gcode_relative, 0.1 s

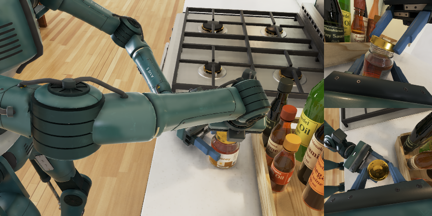R 596 -20 107, -2 55 -83, 100 4 0, 58. L 597 -19 47, 75 -65 -9, -65 -76 1, 67. Camera 506 -569 595, -10 78 -62, 99 13 1

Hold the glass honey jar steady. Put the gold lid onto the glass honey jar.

T1 G91 G1 X-0.2 Y0.8 Z-1.0 A-3.2 B-0.1 C0.0 S48.3
T2 G91 G1 X0.0 Y0.0 Z0.0 A0.0 B0.0 C0.0 S57.3
